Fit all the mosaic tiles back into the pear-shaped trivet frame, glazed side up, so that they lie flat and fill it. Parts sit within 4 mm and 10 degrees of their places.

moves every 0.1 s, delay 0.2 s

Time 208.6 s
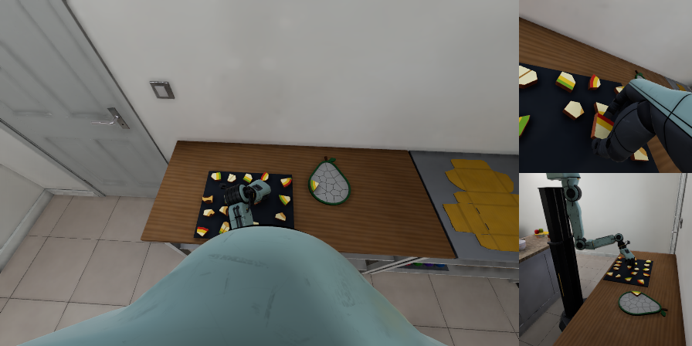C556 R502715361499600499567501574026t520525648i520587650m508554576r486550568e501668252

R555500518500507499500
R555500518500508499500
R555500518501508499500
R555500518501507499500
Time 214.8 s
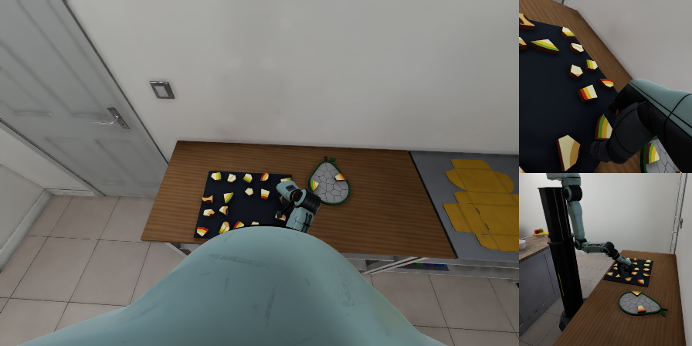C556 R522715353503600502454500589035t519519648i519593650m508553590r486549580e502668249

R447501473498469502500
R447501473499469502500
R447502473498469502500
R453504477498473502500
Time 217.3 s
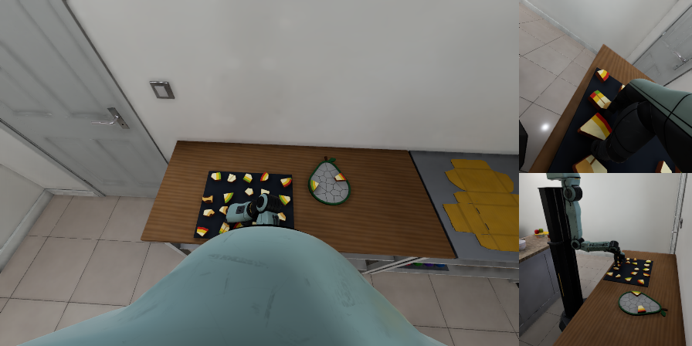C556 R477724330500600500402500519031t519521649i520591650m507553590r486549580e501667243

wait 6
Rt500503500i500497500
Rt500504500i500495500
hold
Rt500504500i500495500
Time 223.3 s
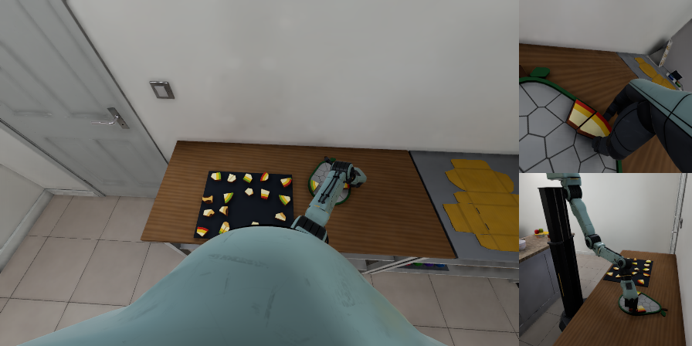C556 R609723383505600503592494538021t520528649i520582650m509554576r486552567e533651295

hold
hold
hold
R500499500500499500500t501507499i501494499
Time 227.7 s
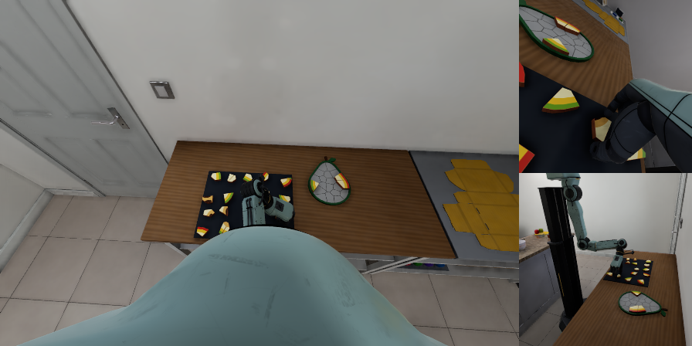C556 R524724341500600500597500476036t520518649i520594650m508553589r486548579e501667258

Rt499502500i499498500
Rt499505500i499495500
Ri500495500
Rt500505500i500494500
Rt500504500i500494500
Rt500504500i500494500
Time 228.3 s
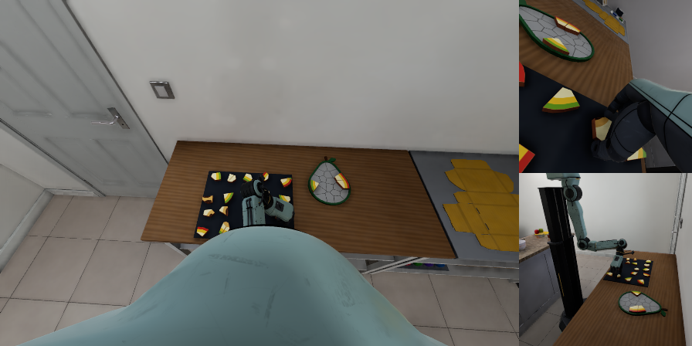C556 R524724341500600500597500476029t519523649i520589650m508552589r486548579e501667258

Rt500502499i500497499
Rt501507499i501493499m500500498r500500498
Rt501512498i501488498m500500496r500500496
Rt501513498
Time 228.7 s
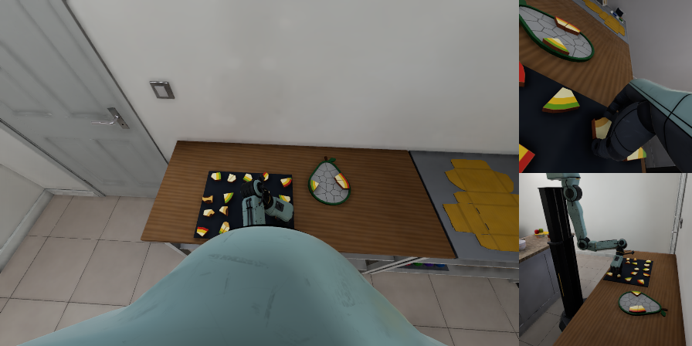C556 R524724341500600500597500476027t519524649i520587650m508552589r486548579e501667258

R500499500t501514497i501486497m500500496r500500496
R500497500i502486497m500500496r500500497
R500493500r500500497
R501488500500499500500m500500496r500501497
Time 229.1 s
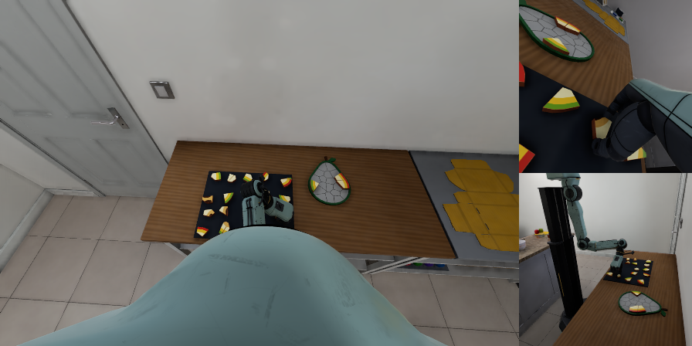C556 R524723341500600500597500476026t519525648i519586650m508553583r487548574e501667258

R503485501500497500500
R509485504500492500500t501514498m500500496r500501497
R515486508500486500500
R524490513500478500500m500501497r500501497
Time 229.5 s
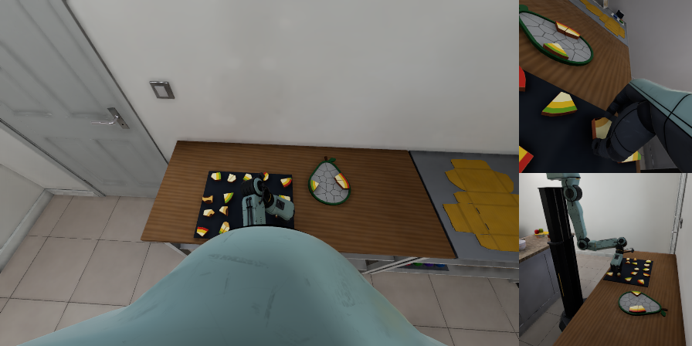C556 R526717342500600500598500482026t519525648i519586650m508553579r486549571e501667257

R530493517500471500500
R532494517500469500500
R532493516501470499500r500502499
R530492516501471499500
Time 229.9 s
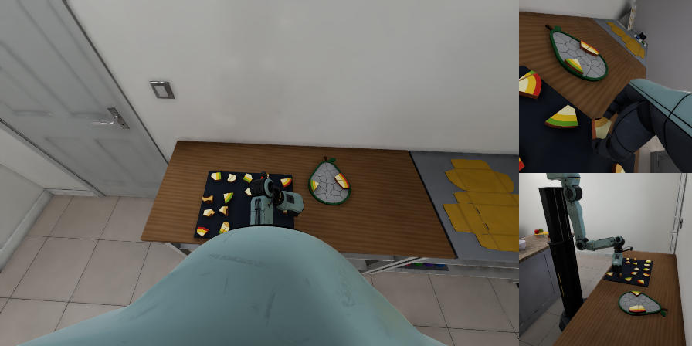C556 R536714347499600499599501516026t519525649i519586650m508554576r486550568e502668253

R528492515501473500500
R527492515501474500500
R526492515501475499500
R527491515501475499500
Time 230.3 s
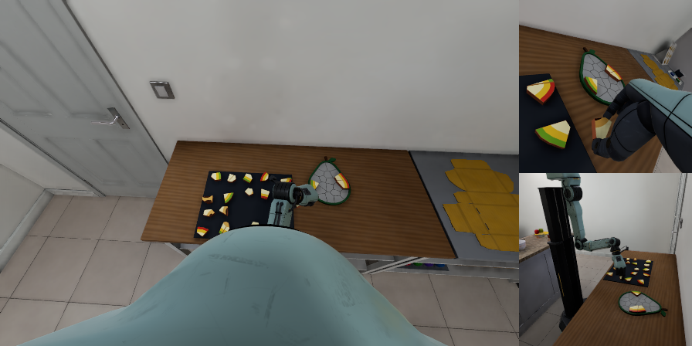C556 R551710355499600499580501559026t519525649i519586650m508554576r486552567e503667253

R527491514501475500500
R527490515501475500500
R527490515501474500500
R528490515501473500500
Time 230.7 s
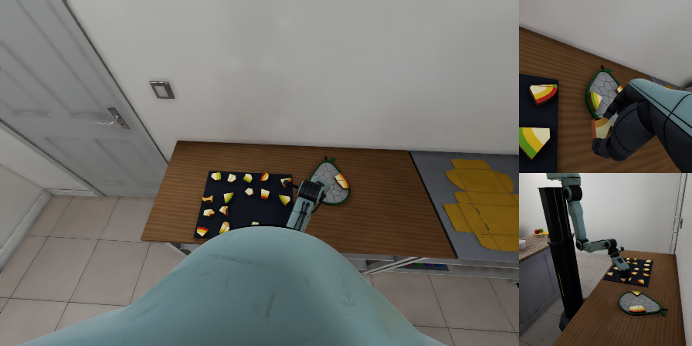C556 R562706362500600499552501585026t519525649i519586650m508554576r486552567e509667261

R529490515500473500500
R530490516500472500500
R531490517500470500500
R531490516500471500500
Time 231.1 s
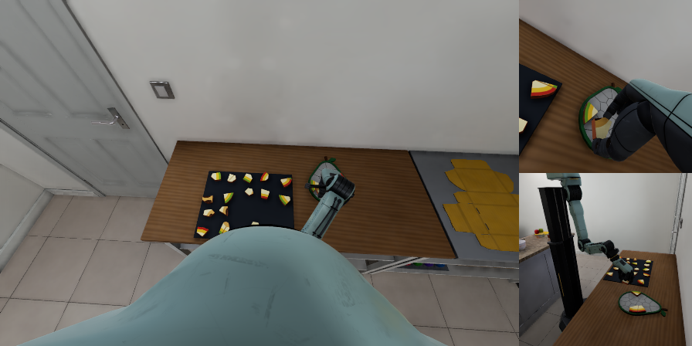C556 R573703368500600499518501598026t519525649i519586650m508554576r486552567e522662274

R529492515501474500500
R525494513501476500500
R523495512500477500500
R521495512500480500500
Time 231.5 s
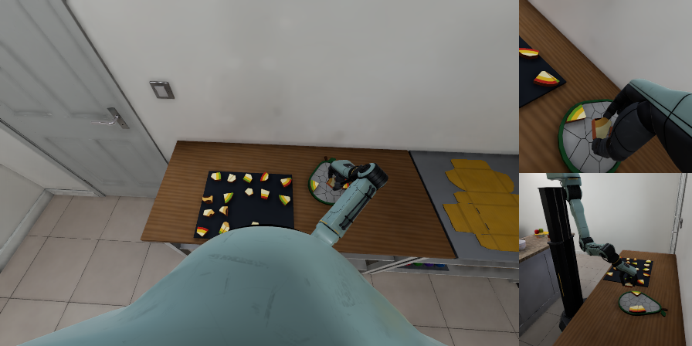C556 R586699375500600500476500597026t519525649i519586650m508554576r486552567e540652287

R519497510500483499500
R517498509500484499500
R514498507500486500500
R511498506500490500500
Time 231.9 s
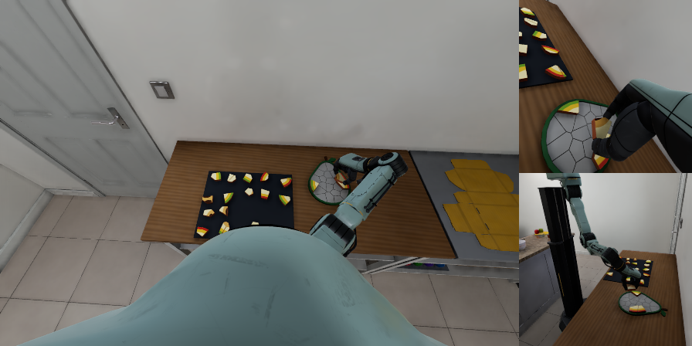C556 R595698380500600500449500586026t519525649i519586650m508554576r486552567e554637298

R506500503500494500500
R502500501
hold
R500499500
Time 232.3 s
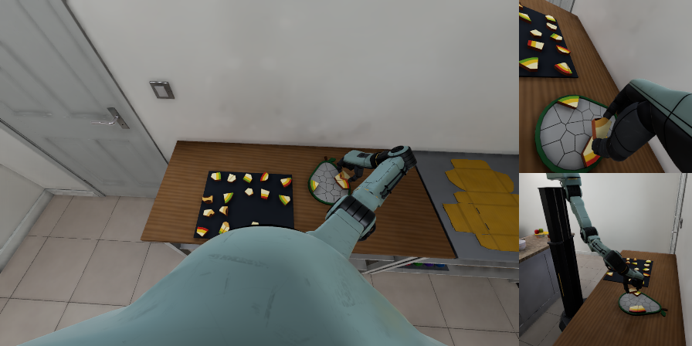C556 R599697382500600500437500578026t519525649i519586650m508554576r486552567e560629303

hold
R500502500
R500508500e500508500
R500516500e500517500
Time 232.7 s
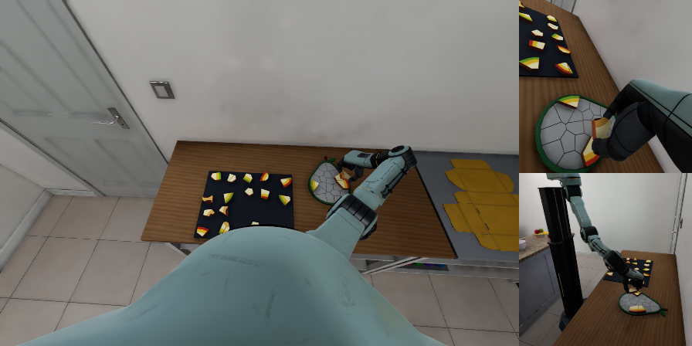C556 R599698382500600500438500578026t519525649i519586650m508554576r486552567e560629303

R500522500e500521500
R500526501e501520501
R500525501e500520501
R499521500e500522500
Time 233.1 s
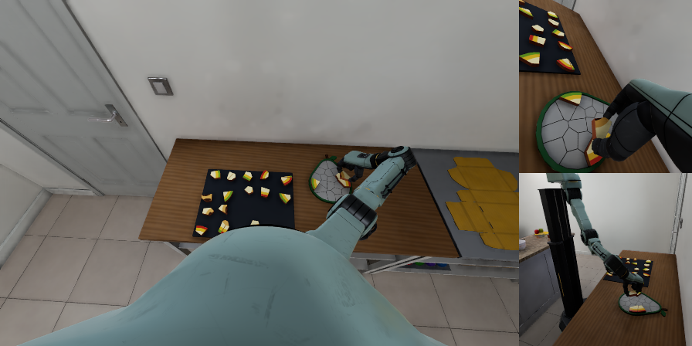C556 R599698382500600500438500578026t519525649i519586650m508554576r486552567e560630303

R499519499e499522499
R500519499e500521499
R500517500e500521500
R500511500e499520499
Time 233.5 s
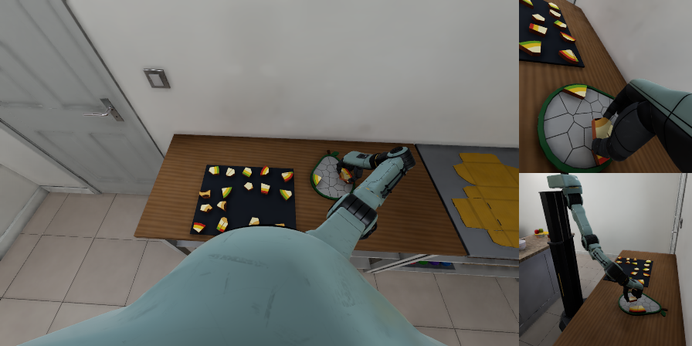C556 R599699382500600500438500578026t519525649i519586650m508554576r486552567e560630303

R500504500
hold
hold
hold
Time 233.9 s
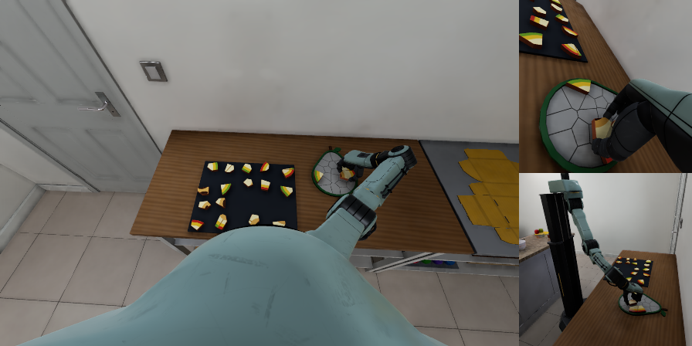C556 R599697382500600500438500578026t519525649i519586650m508554576r486552567e560629303

hold
R500502501
R499504501
R500506500
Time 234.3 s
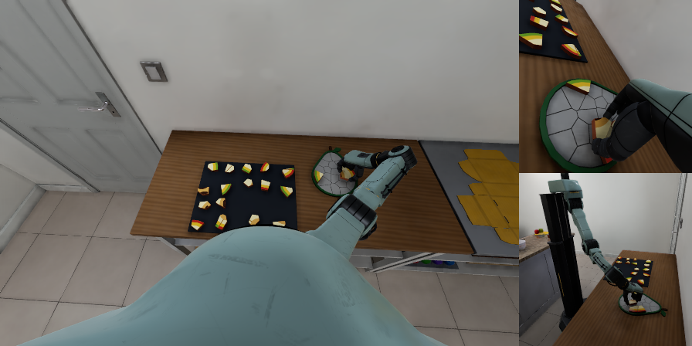C556 R599697382500600500438500578026t519525649i519586650m508554576r486552567e560629303

R501507500
R501507501
R501507501
R501505501
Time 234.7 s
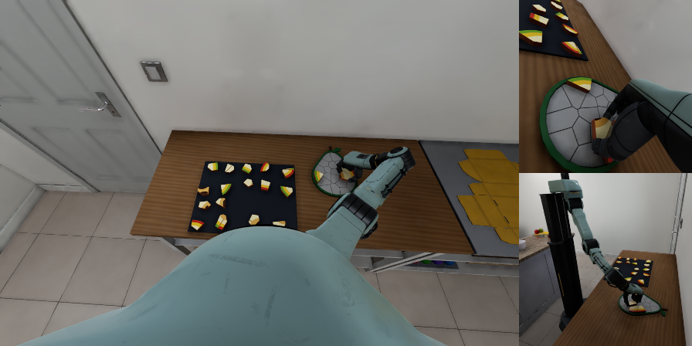C556 R599700382500600500438500578026t519525649i519586650m508554576r486552567e561627304

hold
hold
R500500500
hold
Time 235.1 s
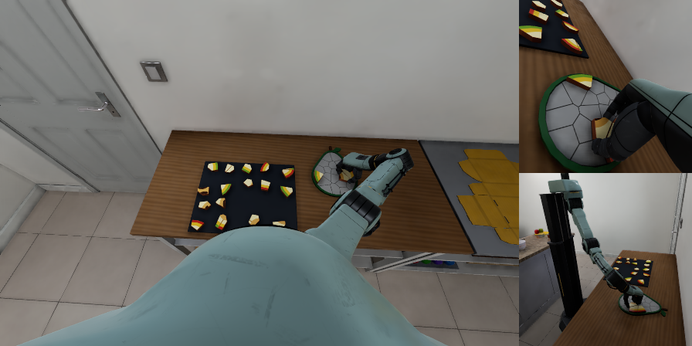C556 R600702383500600500438500578026t519525649i519586650m508554576r486552567e562626305

hold
R501500500t500510498i501490498
R501500500500499500500t500504500i500497500
Rt500499500i500501500
hold
Rt500499500
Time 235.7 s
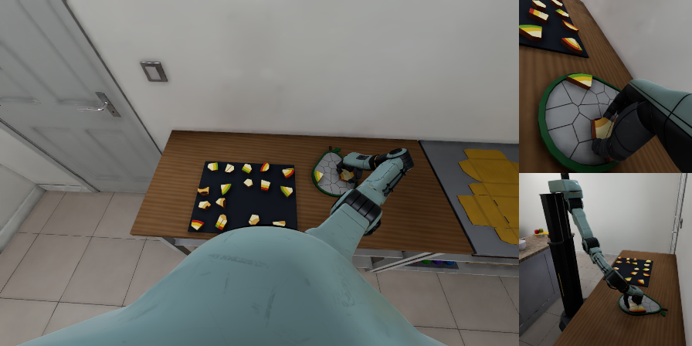C556 R600702383500600500437500578027t519524649i519587650m508554576r486552567e562625305

Rt500499500i500501500
R500497500t500497500i500503500
R499493500t500496500i500504500
R499489499t500498500m500499502r500499502
R497486498m500499507r500498506
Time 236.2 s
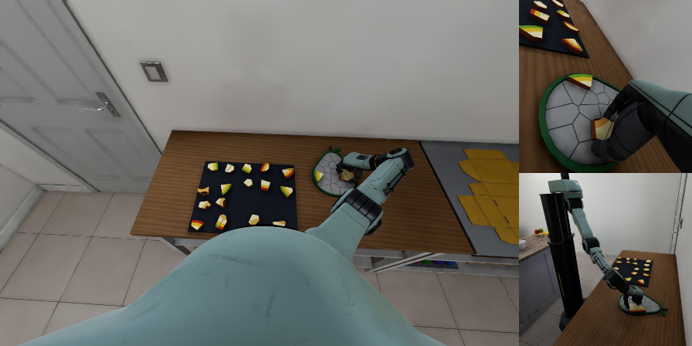C556 R600701383500600500437500578032t519521649i519590650m508554576r486552567e562626305

R490486495500499500500
R481488491500498500500m500500507r500499506
R473492486500498500500m500500507r500499506
R468496484500497500500m500500506r500499506
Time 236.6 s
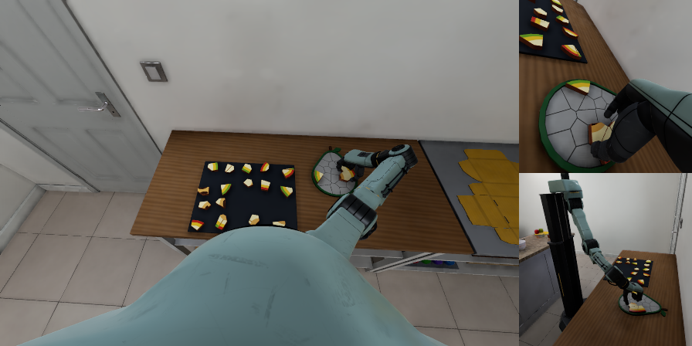C556 R597695381500600500436500577034t519520649i519592650m508552582r486550573e557633301

R463499482500497501500r500499504
R459500479499496501500
R454501476499495501500
R449501475500495501500
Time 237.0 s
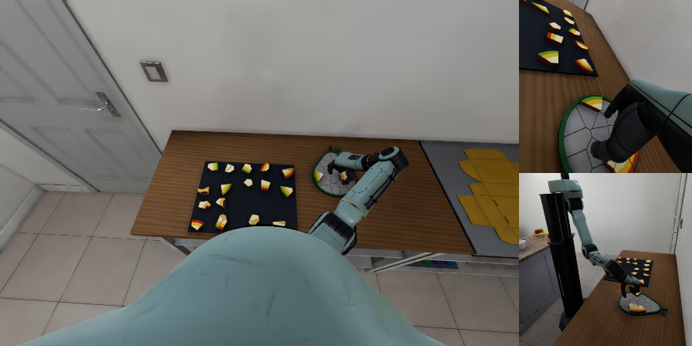C556 R583693374501600501433500574034t519520649i519592650m508552589r487549579e545647292

R446501474500495501500t500501500
R445500473499495501500
R446501472499495501500
R446501473499495501500
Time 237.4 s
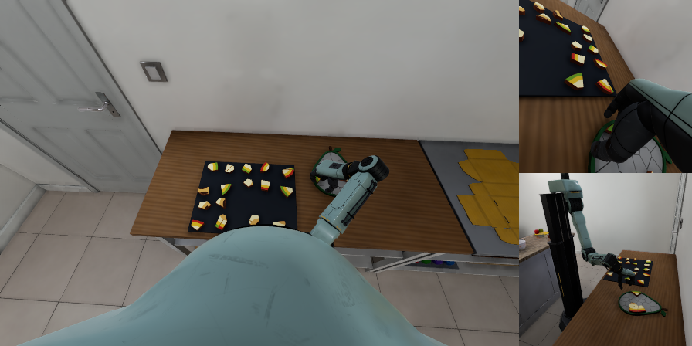C556 R561693362501600501428500569033t519520649i519592650m508552589r487549579e529659280

R446501473499495501500
R445501473499495501500
R446501473500495501500
R446501473500495501500
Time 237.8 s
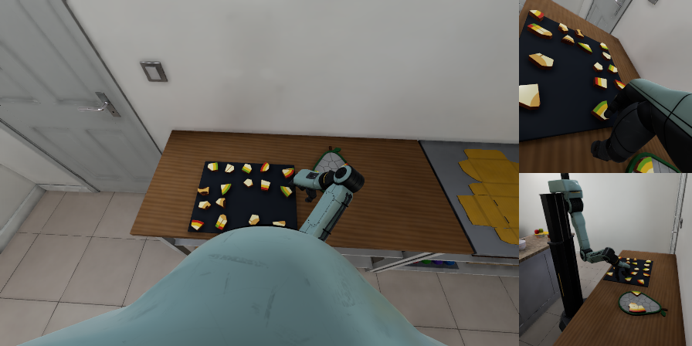C556 R537693350501600500423501564033t519520649i519592650m508552589r487549579e514665267

R446501473499495501500
R446501473499495501500
R448502474500495502500
R456504478500496502500
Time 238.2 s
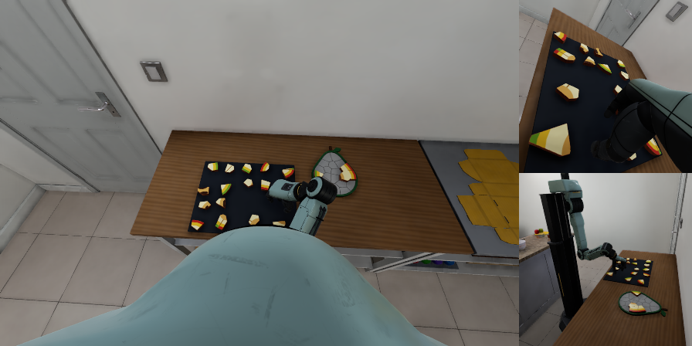C556 R511693337502600500418501558033t519520649i519592650m508552589r487549579e503668252

R466505483500497501500
R477507488500497501500
R487507493
R494504498
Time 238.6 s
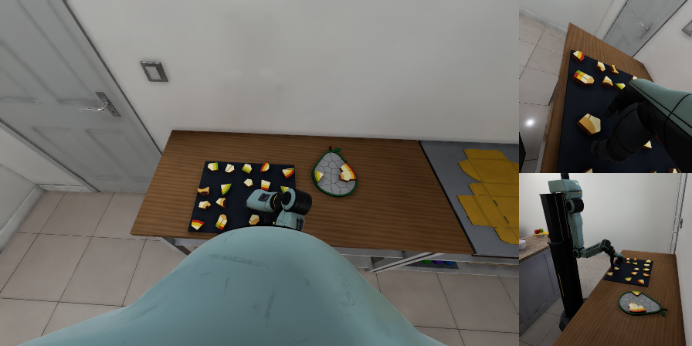C556 R496695329501600500416501554033t519520649i519592650m508552589r487549579e499667240

hold
hold
R501501500i500499500
R500504500t500504500i500496500
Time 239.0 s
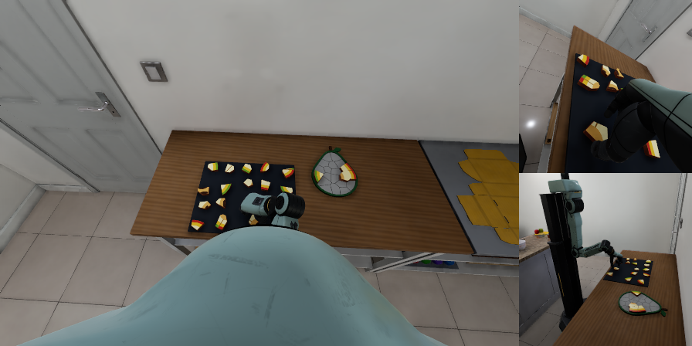C556 R494696328500600500415500553033t519520649i519592650m508552589r487549579e499667239

R500508500t501504500
R500510500t500501500i500499500
R500509500t500501500i500498500
R500507500i500499500
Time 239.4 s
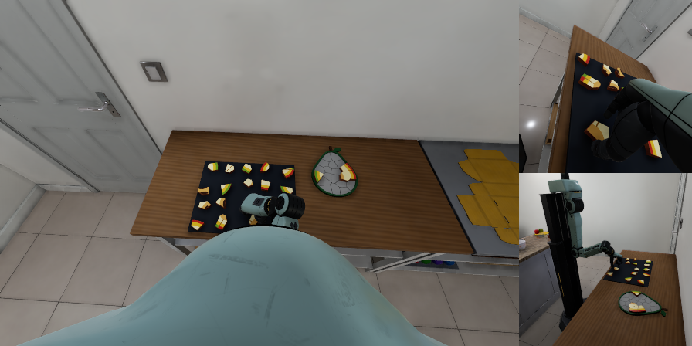C556 R494699328500600500415500553028t519523649i520589650m508552589r487549579e498667238

R500505500
R500503500
hold
hold
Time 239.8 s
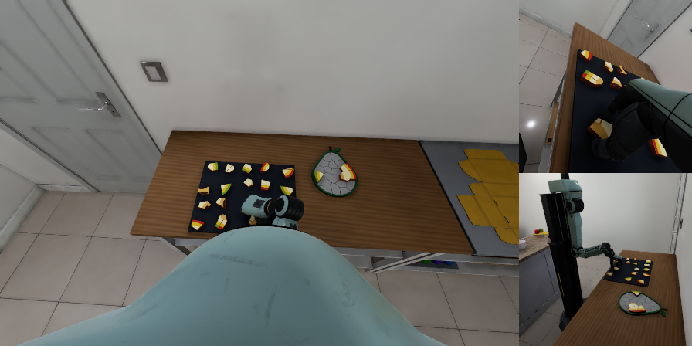C556 R494702328500600500415500553028t519524649i520589650m508552589r487549579e498667237

Rt500502500i500498500
Rt500505500i500495500
Rt500505500i500495500
Rt500505500i500494500
Rt500505500i500494500
Rt500505500i501494500
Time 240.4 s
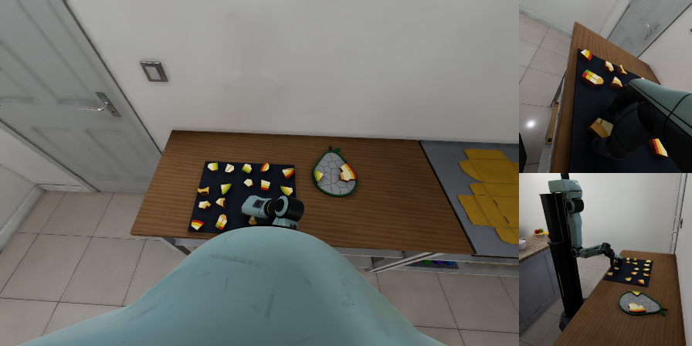C556 R494702328500600500415500553021t520528649i520584650m508552589r487549579e498667237

Rt500501499i500498499
Rt500505498i501494498m500500499r500500499
Rt501510497i502489497m500500496r500500496
Rt501513497i502487497
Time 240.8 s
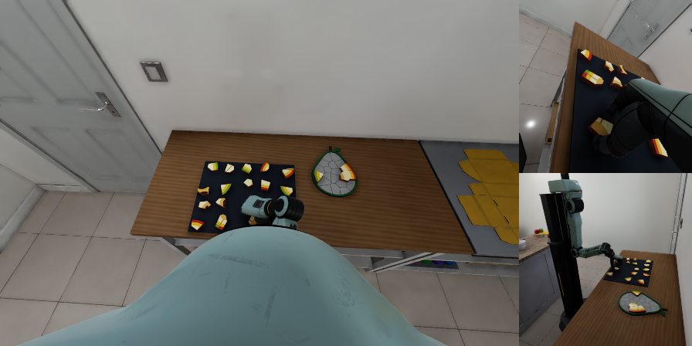C556 R494702328500600500415500553018t520530649i520581650m508552589r487549579e498667237

R500499500m500500496r500500496
R500497500m500500496r500500497
R500493500m500500496r500500497
R501488501m500500496r500501497
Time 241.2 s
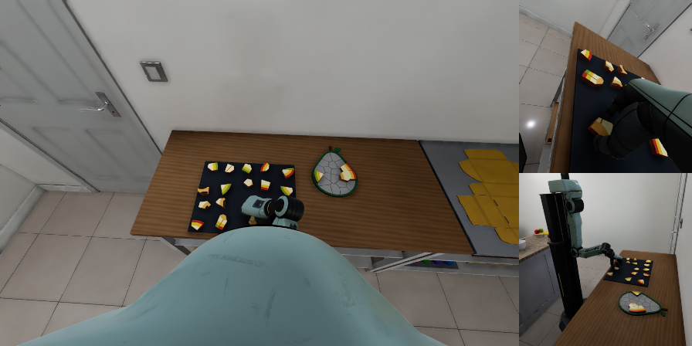C556 R494701328500600500415500553016t520531648i521580650m508553584r487549575e498667237

R503485502500501500500
R510486506500503500500i501489497m500500496r500501497
R518488511500506500500
R528493518499509500500m500501497r500501497
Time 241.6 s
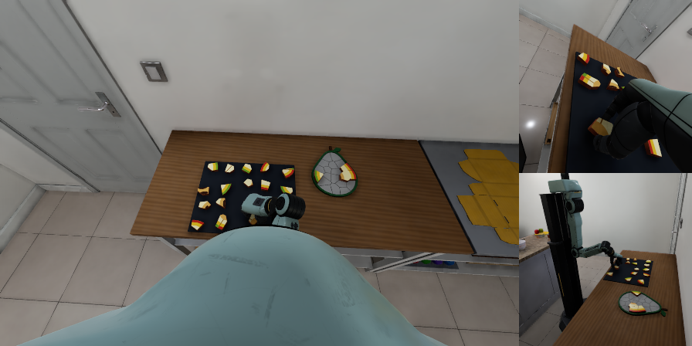C556 R495696329500600501416500554016t519531648i521580650m508553580r487550571e499667240

R536496524499511500500
R543498528500513500500
R547500530500515499500
R549500531500515499500
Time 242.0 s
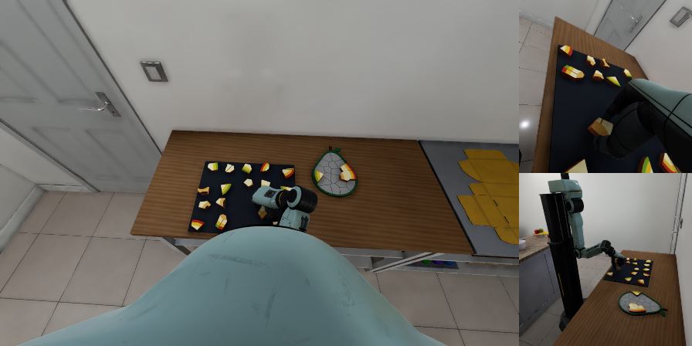C556 R508693337499600500424500565017t519531648i520580650m508554576r487551568e503668250

R549499532500515499500
R549500532500516499500
R549500532501516499500
R549500532501515499500
